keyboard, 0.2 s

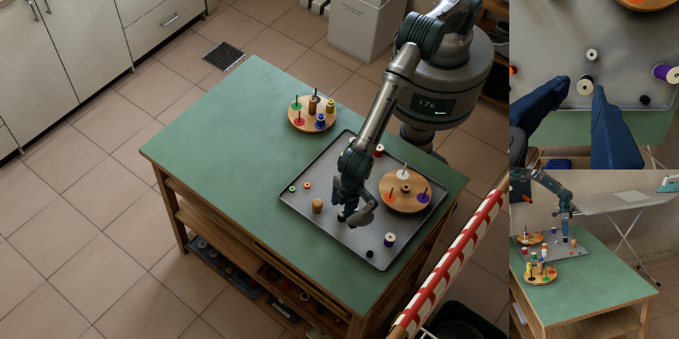R 225 1442 857, 0 100 0, 52 0 -85, 40. Base. Camera 2331, -3 81 58, 100 4 0

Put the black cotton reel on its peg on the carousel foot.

> f17 q1 x3
